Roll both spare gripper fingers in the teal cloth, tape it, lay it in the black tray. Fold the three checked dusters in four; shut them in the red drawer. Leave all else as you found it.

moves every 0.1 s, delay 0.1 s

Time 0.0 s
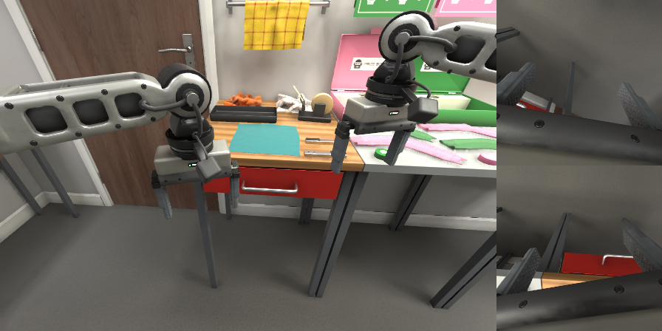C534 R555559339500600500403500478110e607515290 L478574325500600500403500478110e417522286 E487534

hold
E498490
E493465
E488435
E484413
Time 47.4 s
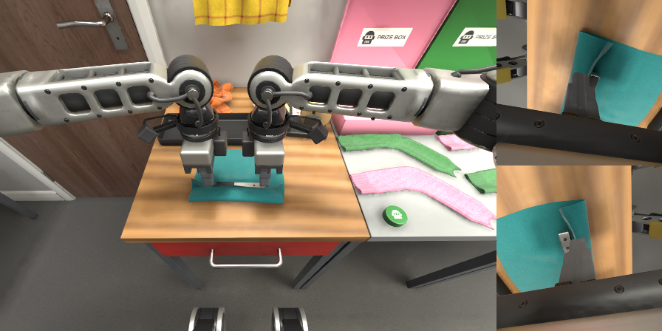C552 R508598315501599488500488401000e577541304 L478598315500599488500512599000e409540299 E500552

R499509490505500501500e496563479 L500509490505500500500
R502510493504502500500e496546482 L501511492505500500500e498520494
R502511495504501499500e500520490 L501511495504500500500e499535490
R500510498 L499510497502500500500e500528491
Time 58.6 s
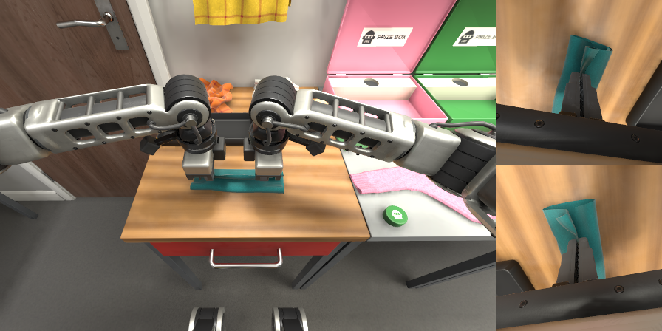C552 R508603323500599510500510401002e577559298 L477603323500600510500490600002e408550296 E500552

R500502489 L500502488
R500502488 L500502488
R500502489 L500502490
R500502493 L500501494
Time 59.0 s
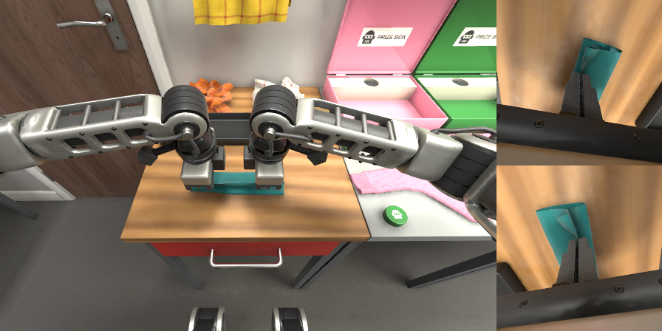C552 R508604319500599510500510401002e577560297 L477604318500600510500490600002e407551295 E500552

hold
R500500500
L500500500
hold
R500499497 L500500497
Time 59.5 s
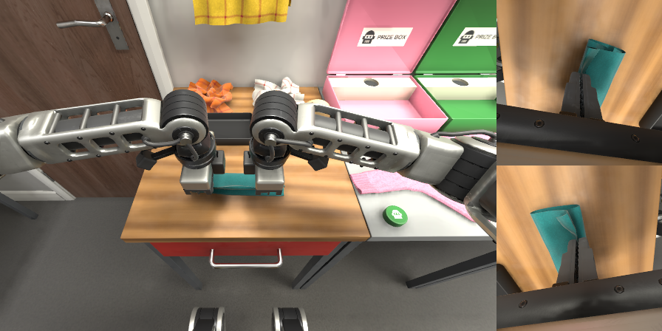C552 R508605317500600510500510400002e578561297 L477604317500600510500490600002e406551295 E500552

R500499493499500500500 L500500493499500500500
R500500491498500500500 L500500491498500501500
R500500491498500500500 L500500490498500501500
R500500491498500500500 L500500490498500500500
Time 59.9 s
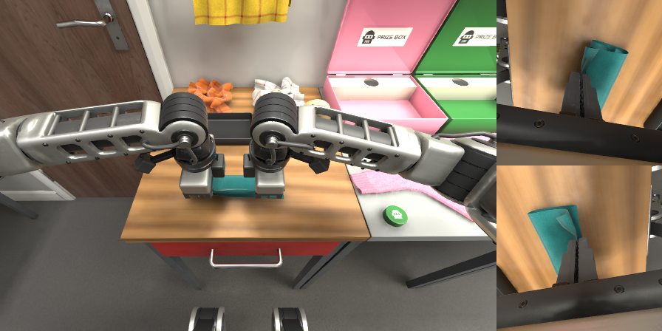C552 R508604314500600508500508400002e578561296 L477604314499600508500492600002e406551294 E500552

R500500490498500500500e499508495 L500500491498500500500e499507496
R500500490497500500500e498511494 L500501491498500500500e501512495
R500501490e498511494 L500502490498500500500e501513495
R500501491498500500500e498510495 L500502490498500500500e501512495
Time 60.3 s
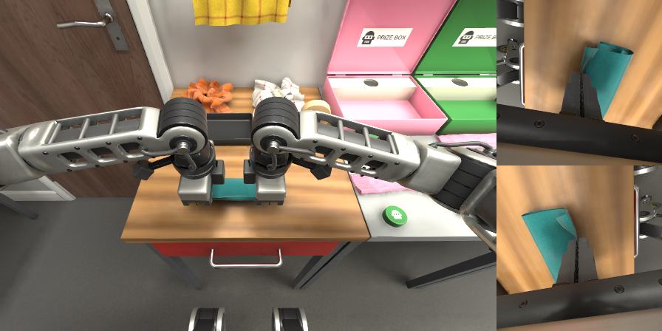C552 R508605310500600505500505400002e578564295 L477605310500600505500495600002e406554293 E500552

R500501491498500500500e498510494 L500501490497500500500e502511495
R500502490497500500500e498510494 L500501490497500500500e502511495
R500502490e498509494 L500502491498500500500e502510495
R500501494498500500500e498506496 L500502494e501507496
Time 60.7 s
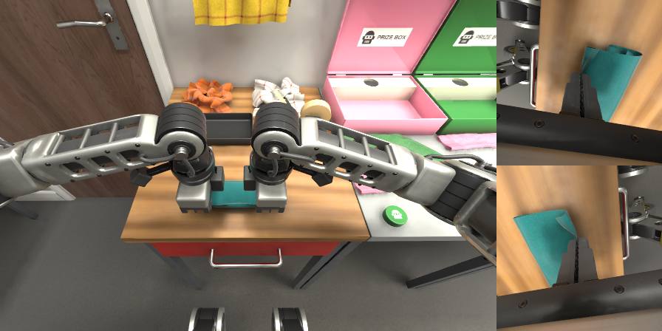C552 R508605306500600501500501400002e577568292 L477605305500600501500499600002e407559291 E500552

L501500497499500500500
hold
R500500500
hold
R500500497500499500500 L500500498
